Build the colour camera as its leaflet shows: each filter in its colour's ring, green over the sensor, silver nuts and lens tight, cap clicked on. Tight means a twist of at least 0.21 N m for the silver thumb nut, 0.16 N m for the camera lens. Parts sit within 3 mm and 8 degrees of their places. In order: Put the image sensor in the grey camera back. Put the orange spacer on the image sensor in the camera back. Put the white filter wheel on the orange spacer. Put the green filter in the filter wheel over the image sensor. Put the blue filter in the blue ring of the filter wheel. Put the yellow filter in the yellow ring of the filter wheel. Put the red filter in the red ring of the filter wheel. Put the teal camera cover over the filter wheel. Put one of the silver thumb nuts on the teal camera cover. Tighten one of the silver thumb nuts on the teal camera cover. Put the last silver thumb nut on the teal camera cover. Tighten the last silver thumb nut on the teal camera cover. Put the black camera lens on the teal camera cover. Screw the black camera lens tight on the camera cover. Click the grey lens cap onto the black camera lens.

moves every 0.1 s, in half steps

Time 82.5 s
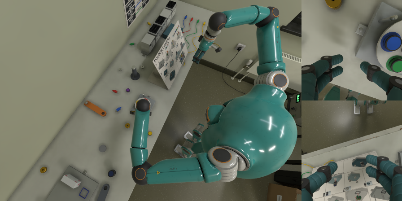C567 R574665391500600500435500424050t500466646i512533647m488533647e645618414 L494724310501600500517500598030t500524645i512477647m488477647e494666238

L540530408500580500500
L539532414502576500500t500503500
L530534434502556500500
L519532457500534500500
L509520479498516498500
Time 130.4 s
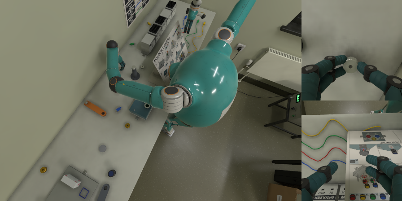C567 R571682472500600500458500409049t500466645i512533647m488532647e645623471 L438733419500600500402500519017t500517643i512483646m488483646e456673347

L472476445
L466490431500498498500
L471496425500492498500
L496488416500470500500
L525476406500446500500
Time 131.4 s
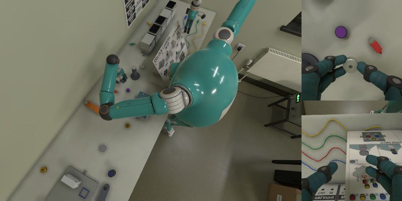C567 R571682472500600500458500409049t500466645i512533647m488532647e645623471 L447722381499600500411500455017t500517643i512483646m488483646e449671307

hold
hold
L500502500
B499500500
B490501500
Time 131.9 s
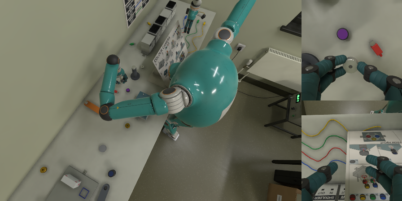C567 R571682471500600500458500409049t500466645i512533647m488532647e645624471 L448722380500600500411500454017t500517643i512483646m488483646e449671307

B475502500
L506496495 B461503500
L509494493502500502500 B454503500
B457503500
B468503500
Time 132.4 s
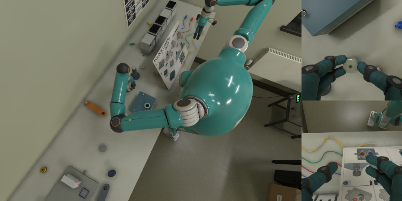C567 R587682456499600500458500409049t500466645i512533647m488532647e660623457 L464722365500600501411500454017t500517643i512483646m488483646e463671293

B485501500
L493504505
hold
hold
hold
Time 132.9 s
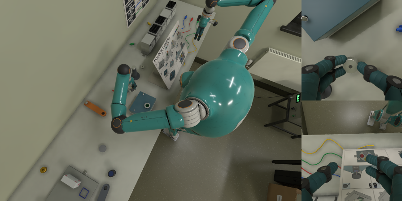C567 R588682456500600500458500409049t500466645i512533647m488532647e662624455 L464722365500600500411500454017t500517643i512483646m488483646e466671290

hold
hold
hold
L504480481500486500500
L509458457500470500500
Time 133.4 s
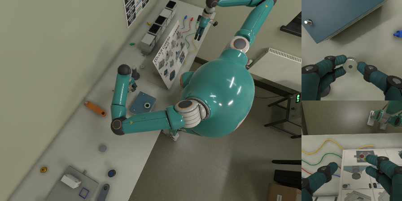C567 R588682455500600500458500409049t500466645i512533647m488532647e662624455 L465719362500600500415500447017t500517643i512483646m488483646e466670289

L513454424500458500500
L520462397500450498500
L523470387500446498500
L521476389498448498500
L518490413498458498500
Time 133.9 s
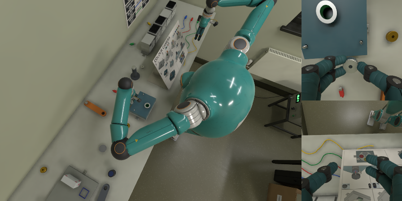C567 R588682455500600500458500409049t500466645i512533647m488532647e662624454 L471710334500600500448500415017t500517643i512483646m488483646e472657262

L513502442500472498500
L505506471
L501502492498498500500
hold
hold
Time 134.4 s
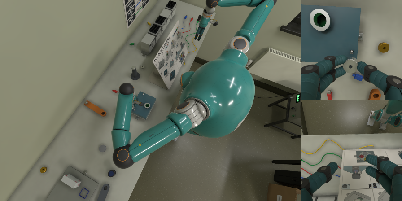C567 R588682455500600500458500409049t500466645i512533647m488532647e662624455 L472711328500600500455500410017t500517643i512483646m488483646e476650254

L504512496
L509522493
L511526493
L508524497
L504518500
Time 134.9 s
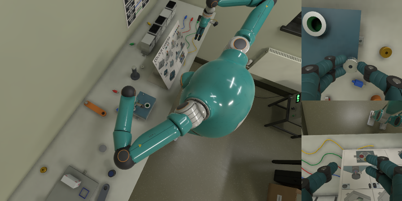C567 R588682455500600500458500409049t500466645i512533647m488532647e662623455 L474717327500600499455499411017t500517643i512483646m488483646e477652253

L500514500
L500510500
L500508500t500475488i500523490m500522490
L500508500
L500508500
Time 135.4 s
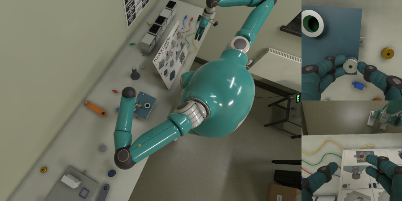C567 R588682455500600500458500409049t500466645i512533647m488532647e662623455 L474719327500600500455500411017t500517644i512483646m488483646e477654253

L500510500
L500506500
hold
hold
L498502500502546500500t500479491i500519492m500518493
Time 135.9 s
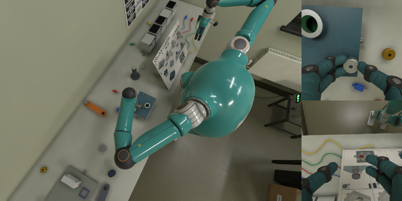C567 R588682455500600500458500409049t500466645i512533647m488532647e662623455 L474720327500600500451500413017t500518644i512484646m488484645e477654253

L498502500502596500500t500483493i500515494m500514495
L498502500500612500500t500486495i500513495m500512496
L498502502500612500500t500488496i500512496m500511497
L498502502500614500500t500489496i500510496m500509497
L498502502502614502500t500490497i500509497
